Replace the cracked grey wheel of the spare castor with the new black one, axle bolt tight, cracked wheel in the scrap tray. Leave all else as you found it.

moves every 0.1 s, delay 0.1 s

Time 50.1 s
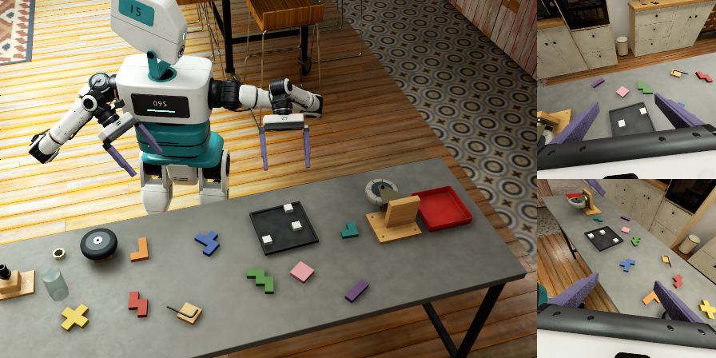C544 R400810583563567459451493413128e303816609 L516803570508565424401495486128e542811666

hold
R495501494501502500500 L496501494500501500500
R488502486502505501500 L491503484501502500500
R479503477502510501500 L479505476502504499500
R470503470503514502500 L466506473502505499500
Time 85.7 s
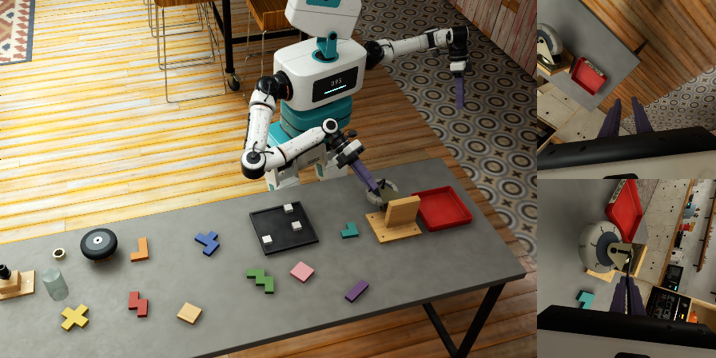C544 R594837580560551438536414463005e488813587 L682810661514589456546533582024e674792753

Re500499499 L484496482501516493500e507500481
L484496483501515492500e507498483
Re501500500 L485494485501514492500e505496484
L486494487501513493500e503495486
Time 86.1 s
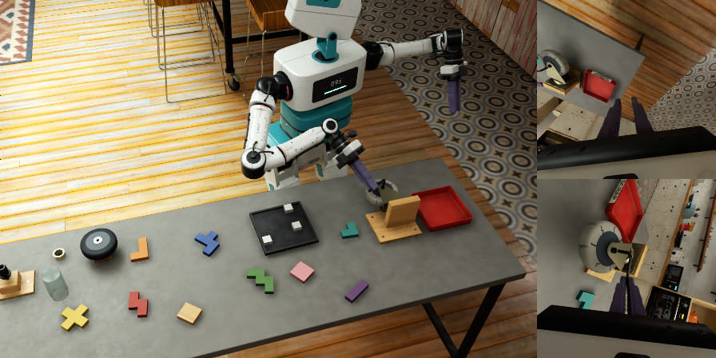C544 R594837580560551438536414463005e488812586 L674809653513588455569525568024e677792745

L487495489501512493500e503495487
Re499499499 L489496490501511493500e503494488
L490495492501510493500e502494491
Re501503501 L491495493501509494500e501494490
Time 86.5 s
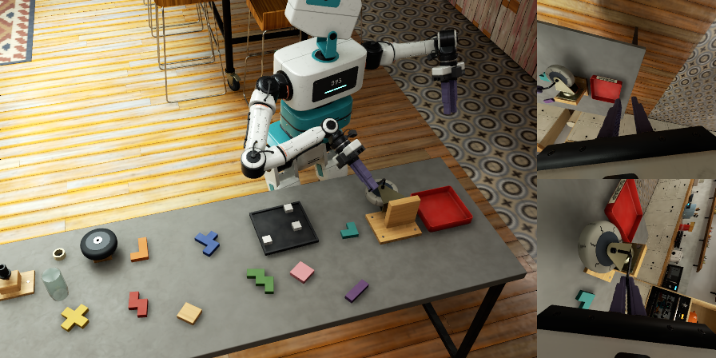C544 R594837580560551438536414463005e488812586 L668806648515587454584514553024e679789737

L493496494501507495500e501494491
L495497495501505496500e501495494
L496497497501504496500e501496496
L497498498500503497500e500497497
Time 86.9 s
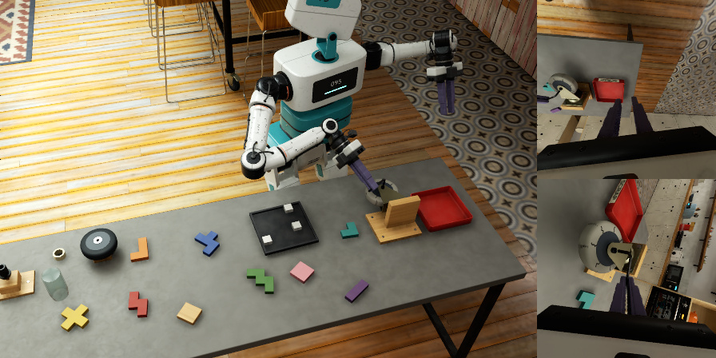C544 R594837580560551438536414463005e488813586 L665804645517587454589507544024e679786734

L498499498500502499500
hold
hold
hold
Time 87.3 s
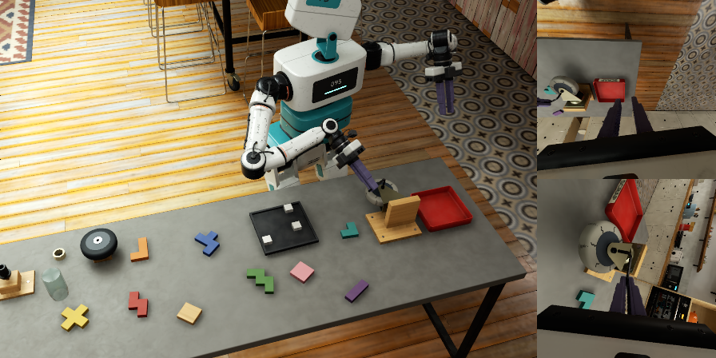C544 R594837580560551438536414463005e488813586 L664804645517587453591505542024e679786733

L491503493503503499500
L480507484506506499500
L471511475509508499500
L464514469510511498500e497487446
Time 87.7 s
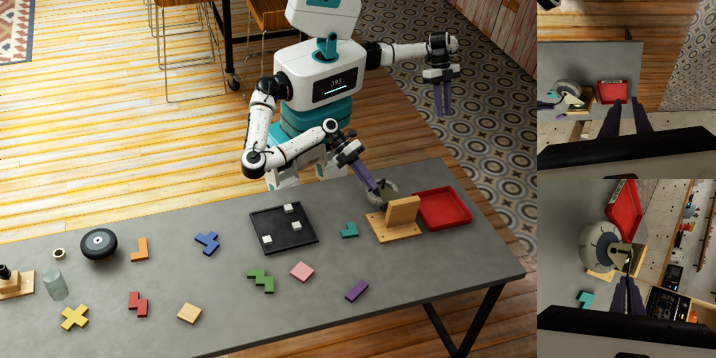C544 R594837580560551438536414463005e488813586 L659806640515589458593501537024e680785721

L461515467511512498500e493481448
L461514468511512499500e488479450
L461514468511512500500e484485449
L461514468510512501500e480486451
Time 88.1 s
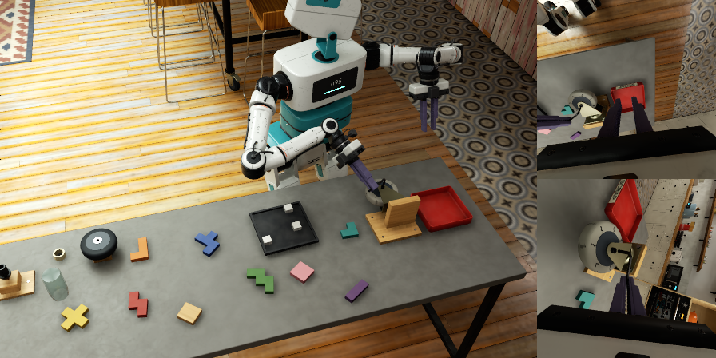C544 R594837580560551438536414463005e488813586 L644812628512595470598495521024e677778703

L461514468510513501500e476486453
L462513468509513501500e473492454
L461513467509513502500e469497454
L462514468509512503500e465502454
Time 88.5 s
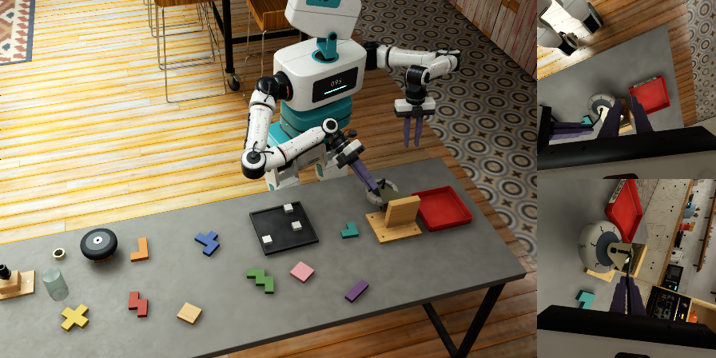C544 R594837580560551438536414463005e488813586 L624819612506599486600494499024e662773676

L465512471508511503500
L470510475506510502500
L479508482504508502500
L487505488502505501500
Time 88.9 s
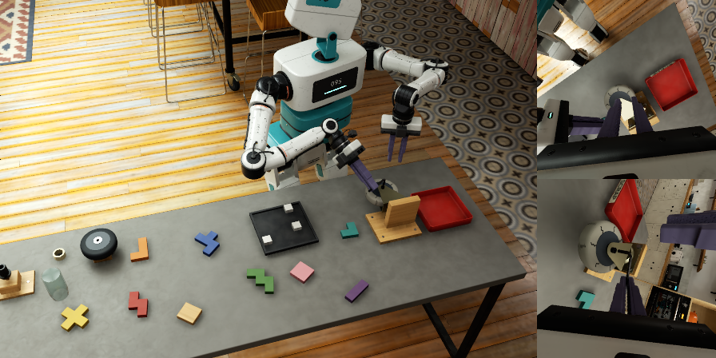C544 R594837580560551438536414463005e488813586 L611823601502600498599498484024e650774663

L494502494501502501500
hold
hold
hold
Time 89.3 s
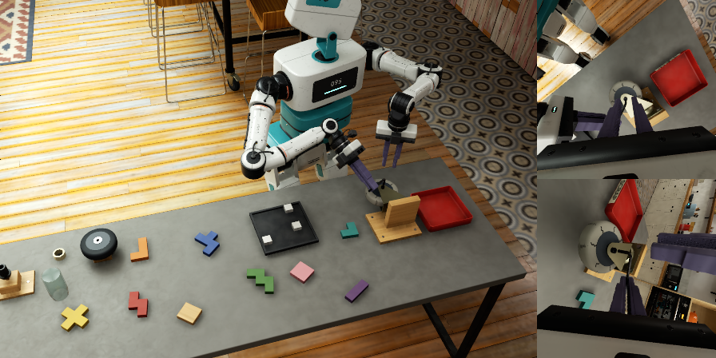C544 R594837580560551438536414463005e488813586 L607825598500600501598500479024e645775660

hold
hold
hold
R500502500
R500503500
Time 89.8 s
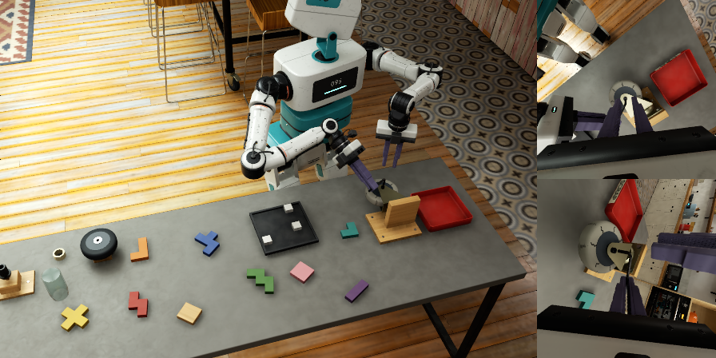C544 R594837580560551438536414463005e488813586 L607825598500600500598500479024e646775660

R499504500
R499503500500500501500
R500502500
hold
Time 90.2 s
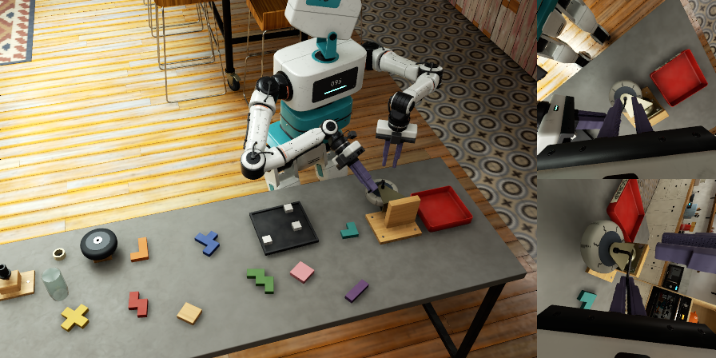C544 R594838580559551438536414463005e488813587 L607825598500600500598500479024e646775660

R500500500
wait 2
R500500500
R500501500
hold
R499501500
R499501499
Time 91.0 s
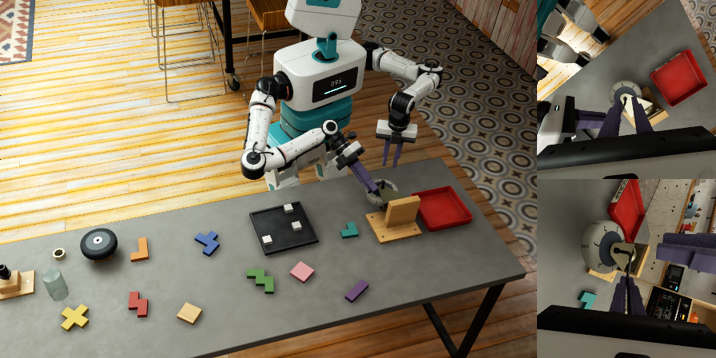C544 R594839580559552438536414463005e488814587 L607825598500600500598500479024e646775660

hold
R500501499
hold
R501502499
R501502500
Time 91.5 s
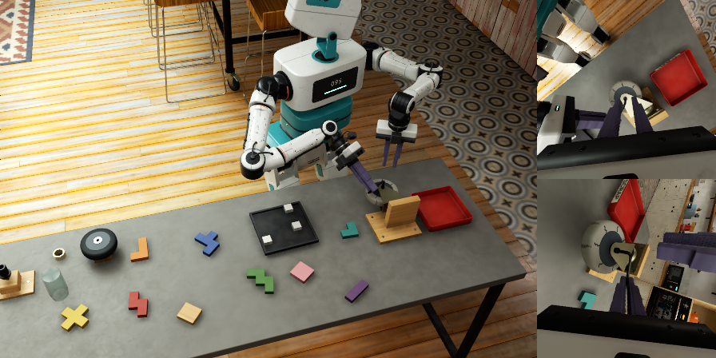C544 R594839580560551438536414463005e488814587 L607824598500600500598500479024e646775660

R500501501
R499499501
R499500501
R499500499500498500500
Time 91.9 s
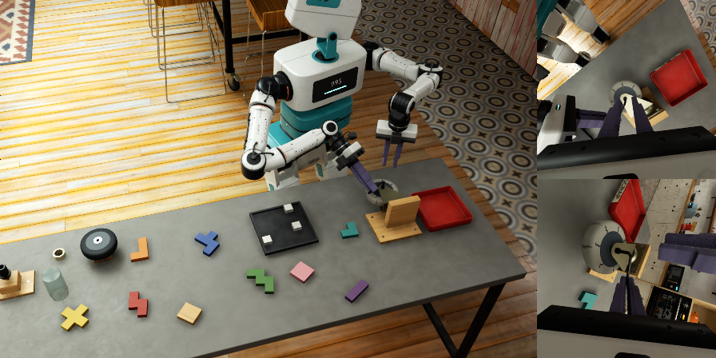C544 R594840580559551438536414463005e488814587 L607825598500600500598500479024e646775660

R499501498
R499501497500498500500
R500502497
R501501498499499501500
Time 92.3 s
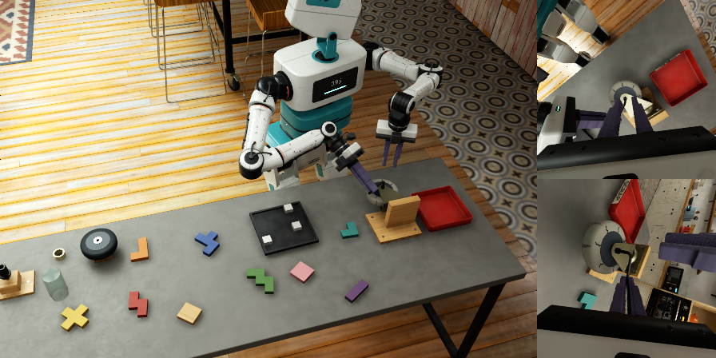C544 R594840580561551440536414464005e486814587 L607825598500600500598500479024e646775660

R502501498499499501500
R502501499500499500500
R501501500500499500500
R500502500500499500500
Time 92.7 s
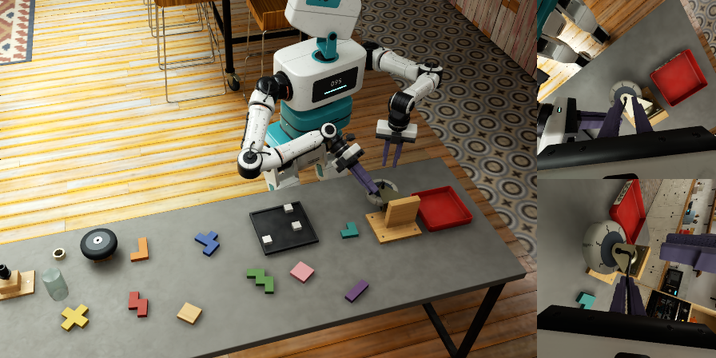C544 R595840580562551441538414465005e485813587 L607824598500600500598500479024e646775660

R500502500500499500500
R500501499500498501500
hold
R500501500
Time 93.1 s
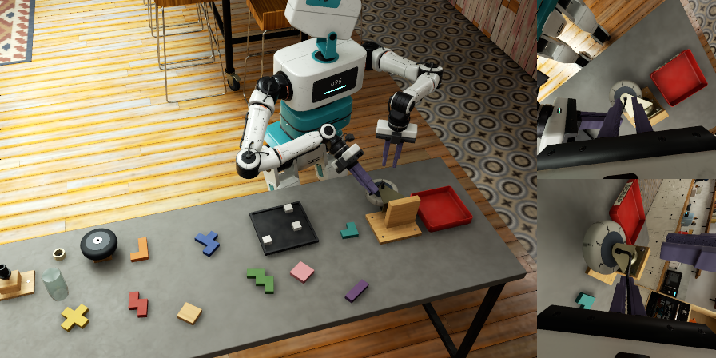C544 R595840579564551442538414466005e484813587 L607825598500600500598500479024e646775660

hold
hold
R501502499500497500500
R502502498500494500500
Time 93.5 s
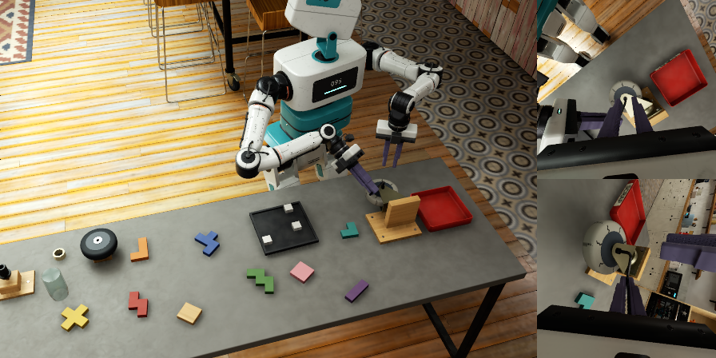C544 R595840579564551443538414466005e484813587 L607825598500600500598500479024e646775660

R504501497500491501500
R506501497499489501500
R507501496499488501500
R508502496499486501500
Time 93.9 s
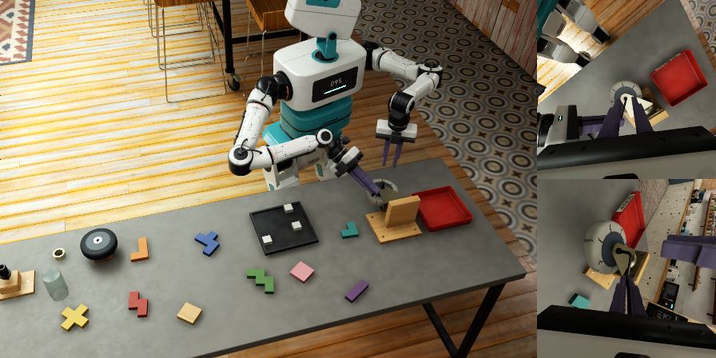C544 R597840578571551452542414471005e478811588 L607824598500600500598500479024e646775660

R509502496499485501500
R508502497499486500500
R509502497499486500500
R509502498499486501500
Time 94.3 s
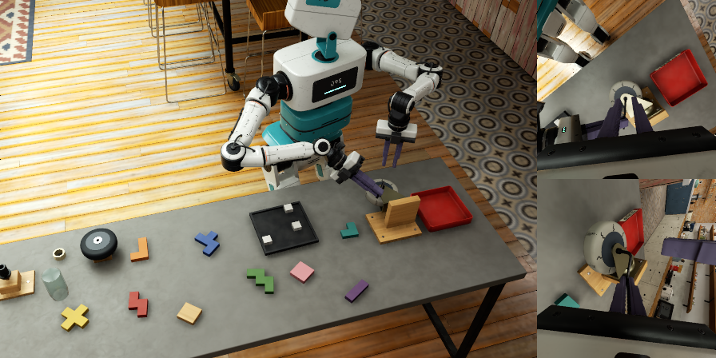C544 R600840577580551468547414481005e472806589 L607824598500600500598500479024e646775660

R510502499499485501500
R510502499499485501500
R509503500499486500500
R508502500499487500500
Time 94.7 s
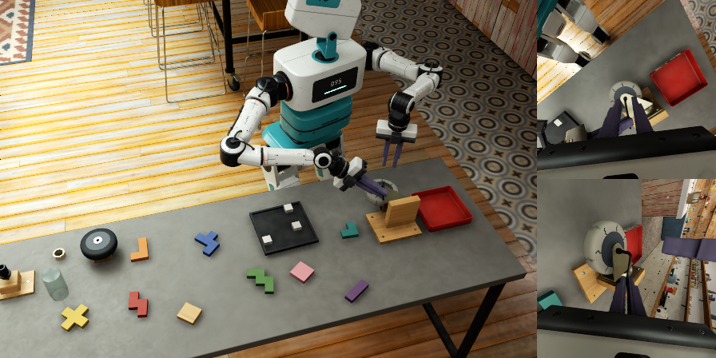C544 R604840577585552488551414492005e471800588 L607825598500600500598500479024e646775660

R508502500499488501500e509491496
R507502500499490501500e510496496
R504502500499495500500
hold
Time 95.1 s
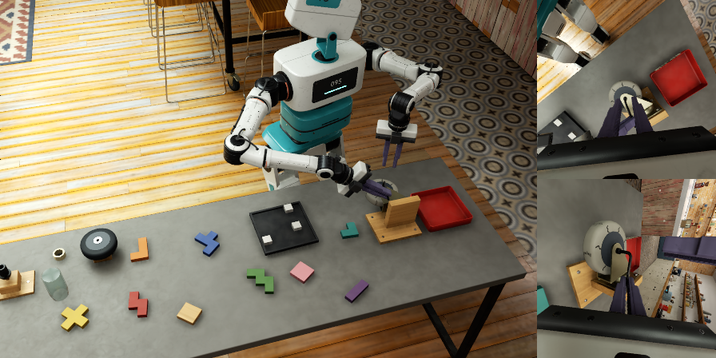C544 R606840577586551503551414501005e475796587 L607825598500600500598500479024e646775660

hold
hold
hold
R499502499499503501500
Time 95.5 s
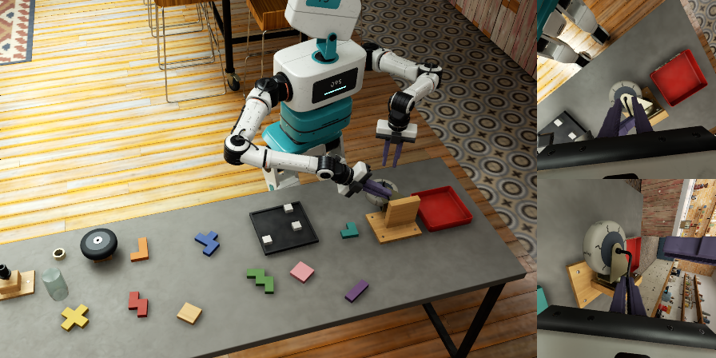C544 R607840577586551502551414501005e475797587 L607824598500600500598500479024e645775660

R497502499499506500500
R497500499499506500500
R498498499
R500496500
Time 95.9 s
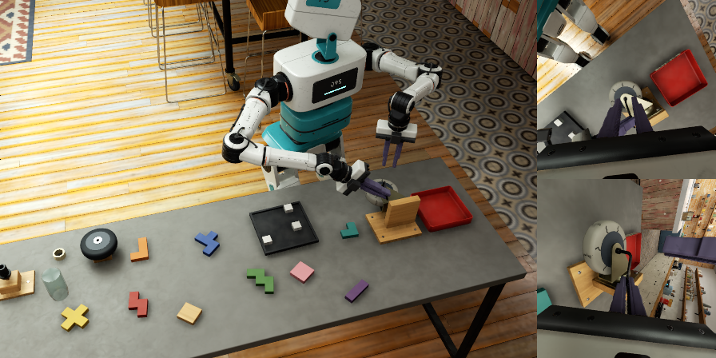C544 R605840577586551496551414498005e474795587 L607825598500600500598500479024e645775660

R500494500
R500494500
R499495500500501500500
hold
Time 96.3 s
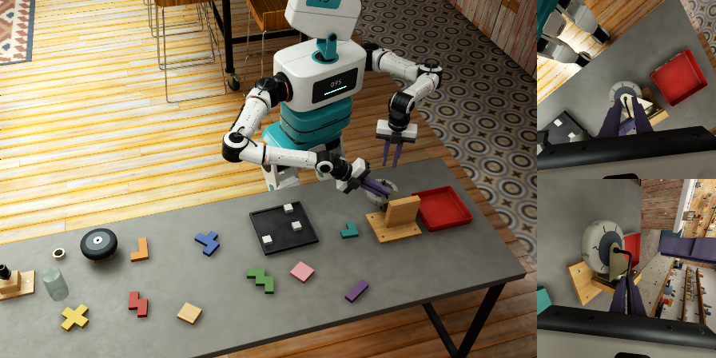C544 R605838576586552495552414498005e473794587 L607825598500600500598500479024e645775660

hold
hold
R500495500
R497491501
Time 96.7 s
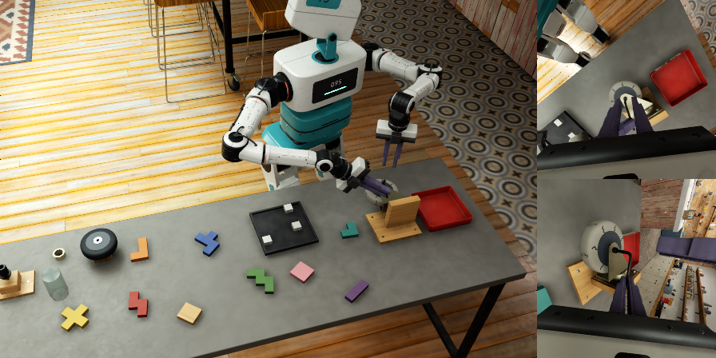C544 R605838577585552495552414498005e473794587 L607825598500600500598500479024e645775660

R484491506
R471494511501500500500e471496512
R471497517506502500500e472495512
R479501523512506502500
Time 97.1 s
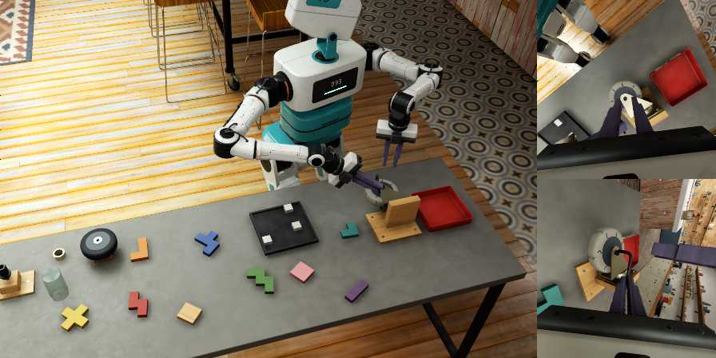C544 R595834581586552495551414494005e463791591 L607824598500600500598500479024e646775660

R490503525519511504500
R498504526525514504500
R503506528528516505500
R504507529528517505500
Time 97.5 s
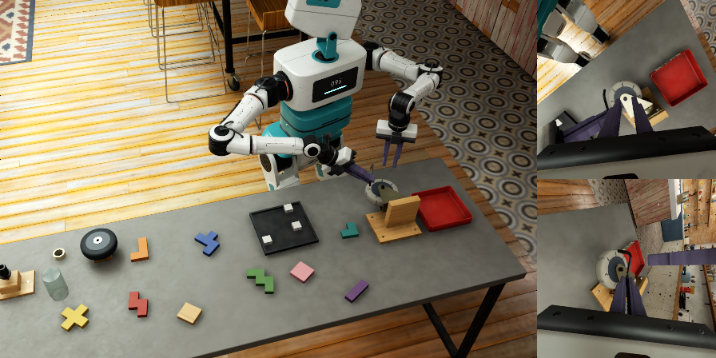C544 R593836593581558498551427455005e463792591 L607825598500600500598500479024e646775660

R505506530527517505500
R505506530527518506500
R505506529527519506500e520501492
R505507528526519506500e520500492
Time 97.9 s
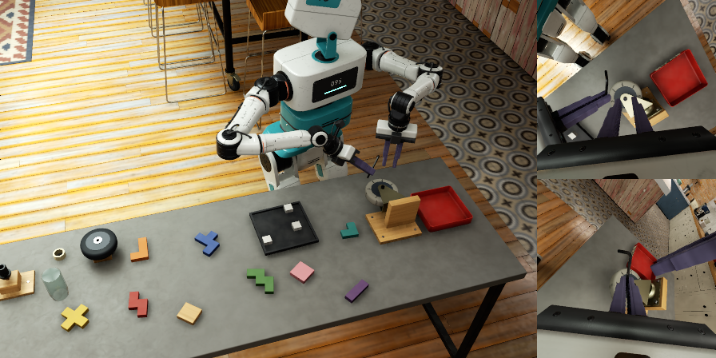C544 R596839606576565501538457418005e471793588 L607825598500600500598500479024e646775660

R506506527525519506500
R506506527525520507500
R507506526525521507500
R507506526524522507500
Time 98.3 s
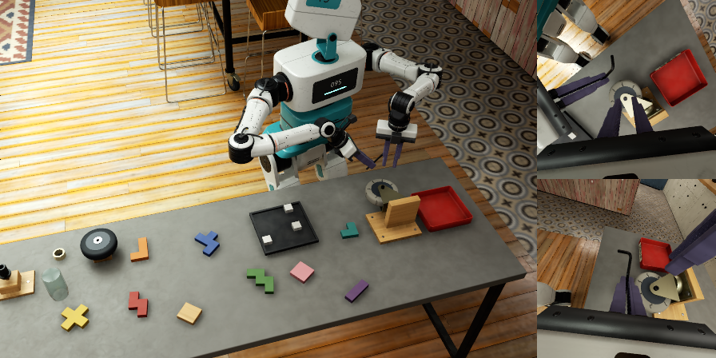C544 R598841616571570504516490402005e479794585 L607824598500600500598500479024e645775660

R508506525524522508500
R509506523523522508500
R510506522522523508500
R510505521522523508500 L500501500
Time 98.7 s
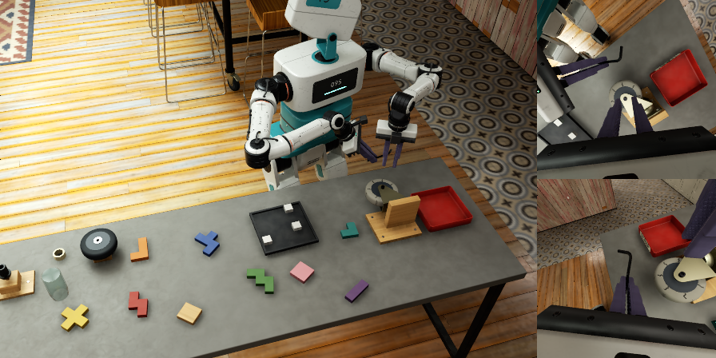C544 R602844628563577508477529407005e496798583 L607825598500600500598500479024e645775660

R510506521521524508500 L499507498
R510505521520524509500e533505503 L498515495
R511506520520524509500e531503504 L496524493
R511506520520525509500 L495529492
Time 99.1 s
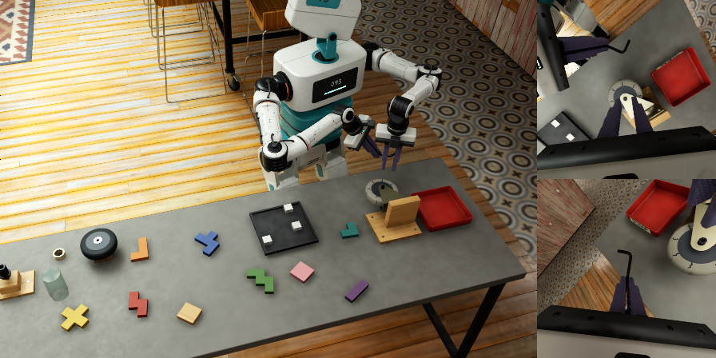C544 R606846636557581511446547430005e507801583 L607829596500600500598500479024e645776659

R508509519519525509500 L496528492
R507512516517524509500 L496523494
R507520514512518507500 L497517496
R505529513507510504500 L499511496
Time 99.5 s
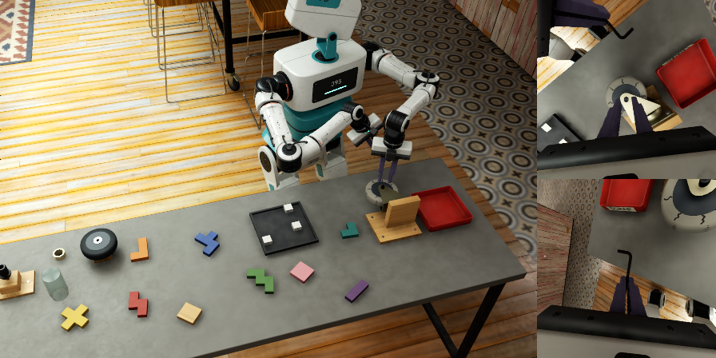C544 R611853645550586514419551472005e521807587 L604841593500600500598500479024e643783657

R502533507 L499505498
R500532502
R500524500
R500515500 L500500500
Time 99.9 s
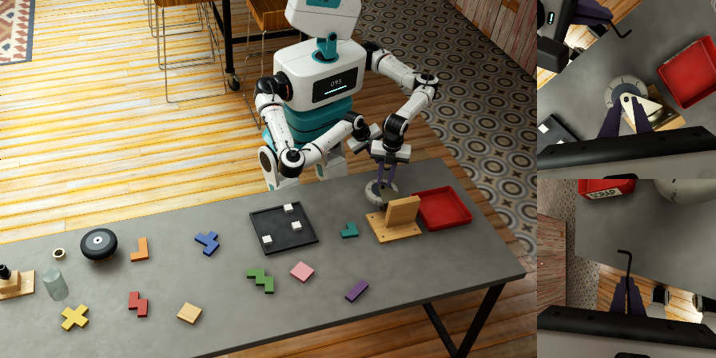C544 R611865647549586515418551476005e521814589 L604842593500600500598500479024e643784656

R499507500
hold
R500500500
R501500501500501500500
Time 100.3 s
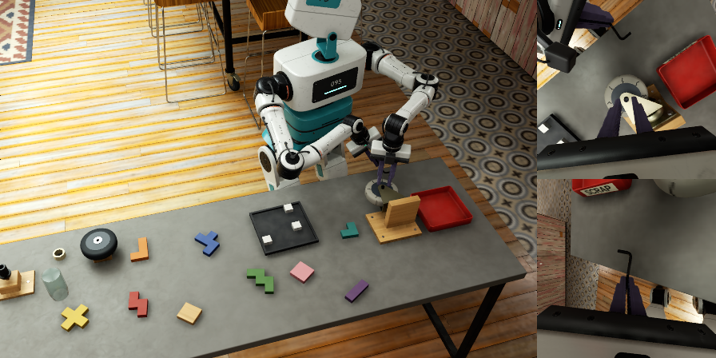C544 R611868646549586515418551475005e520816589 L604842593500600500598500479024e643784656

hold
R500500500
hold
hold
R499508502500500502500e502499500 L500506501499503500500
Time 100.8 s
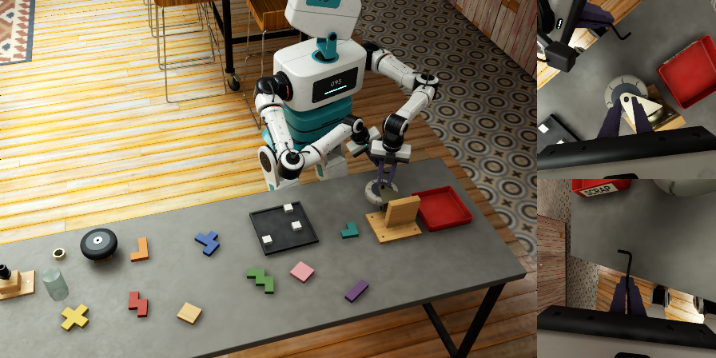C544 R611868647549586514418551476005e520816590 L604843593500600500598500479024e643784656

R498516504500500503500 L500511501499505500500
R499515503 L501512501500504500500
R499510500 L501509500
R499505500 L500505500
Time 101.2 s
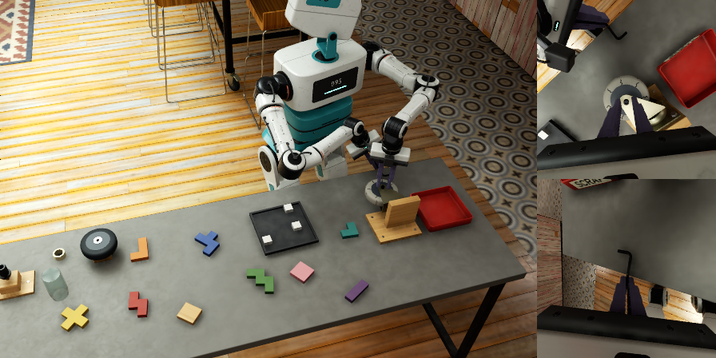C544 R611874648547587514416549476005e521818590 L604847593500600500597500474024e644786657

R500502500500500500511 L500502500
R500500500
hold
hold
hold
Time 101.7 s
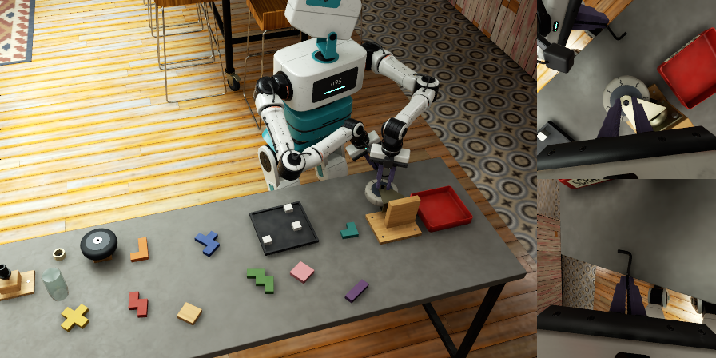C544 R611874648547587514416549476013e521818591 L604848593500600500597500474024e644786657

hold
R500499500
R498495499
R495491498
R492486498
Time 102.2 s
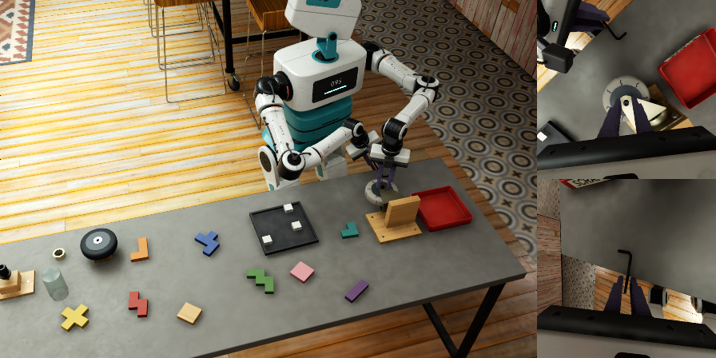C544 R610873647547587514416549476016e520817590 L604848593500600500597500474024e644786657

R490482500
R488480509
R486481517
R489485517500500499500e507494501
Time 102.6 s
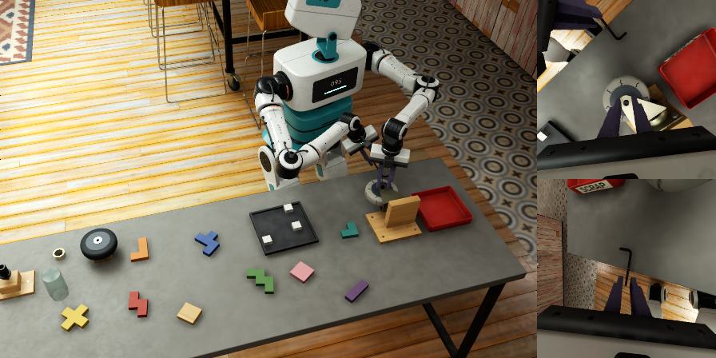C544 R606866648547587514416549476016e519815589 L604848593500600500597500474024e644786657

R493490513e506494500
R496496507
hold
R500500501
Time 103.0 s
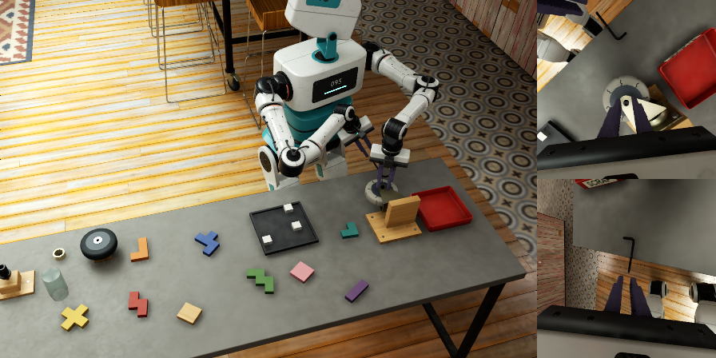C544 R602861654548587514417550476016e521813589 L604847593500600500597500474024e644786657

hold
L500500500500500500484
hold
hold
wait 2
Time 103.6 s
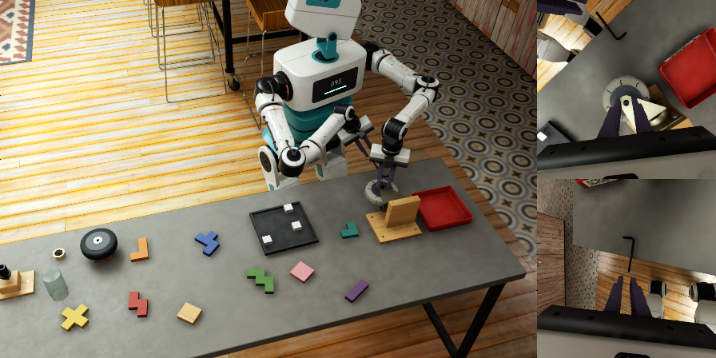C544 R602861654548587514417550476016e521813589 L604847593500600500597500474022e644786657

hold
L500500500500496500500
L500500500500475500496
L501500500500453500500
